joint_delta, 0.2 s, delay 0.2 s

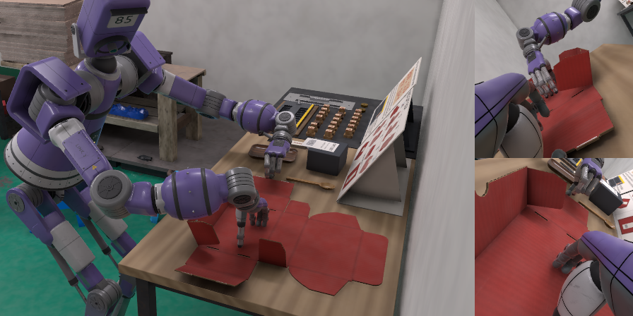R joints 87 26 -48 67 86 -81 -62, 585 -95 15, 1 2 -100, 2 100 2, 90, tips 15 -8 124, 21 98 126, 4 97 124, -12 99 122. L joints 74 45 -40 68 121 -75 -84, 548 188 24, 6 -48 -88, -10 87 -48, 30, tips 17 -15 107, 16 -78 107, 6 -44 75, -10 -40 66. Torso joints 375. Base. Camera 940 -1153 764, -31 85 -43, 93 36 4

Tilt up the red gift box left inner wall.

R496496494487494503493497t500504501i500500500m500500501r500500500 L510501486505512507506496t500497499i500500500m500501500r500500500 B500500500
